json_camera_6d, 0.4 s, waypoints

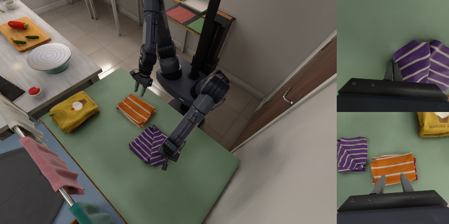R -178 -120 972, -34 73 59, -75 -59 29, 41. L -9 265 930, -11 50 86, -92 -38 10, 2. Base. Camera 1747, 7 -51 -86
{"right": {"position": [-0.178, -0.120, 0.972], "rotation": [-0.562, 0.350, -0.749, -0.755, -0.588, 0.292], "gripper": 0.041}, "left": {"position": [-0.009, 0.265, 0.930], "rotation": [-0.377, 0.781, -0.499, -0.920, -0.380, 0.101], "gripper": 0.002}, "base": [0.000, 0.000, 0.000]}

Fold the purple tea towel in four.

{"right": {"position": [-0.178, -0.120, 0.972], "rotation": [-0.562, 0.350, -0.749, -0.755, -0.588, 0.292], "gripper": 0.041}, "left": {"position": [-0.010, 0.253, 0.910], "rotation": [-0.376, 0.781, -0.499, -0.920, -0.379, 0.101], "gripper": 0.000}, "base": [0.000, 0.000, 0.000]}
